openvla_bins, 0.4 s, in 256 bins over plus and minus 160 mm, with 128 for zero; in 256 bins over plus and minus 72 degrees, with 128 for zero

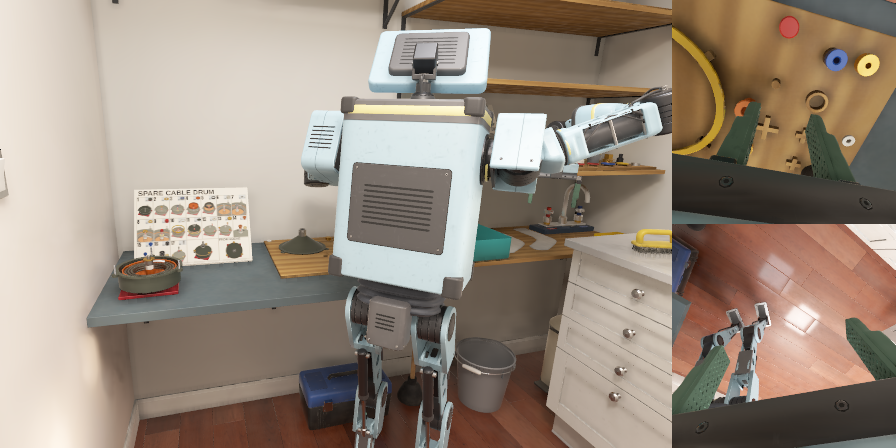R 669 -70 1297, -2 97 25, 90 13 -41, 110. L 212 28 1706, -3 97 25, 31 24 -92, 44. Base. Camera 1359, 3 -97 -25

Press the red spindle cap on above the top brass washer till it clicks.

128 128 128 128 128 128 255 171 150 155 128 129 128 102 128 128 128
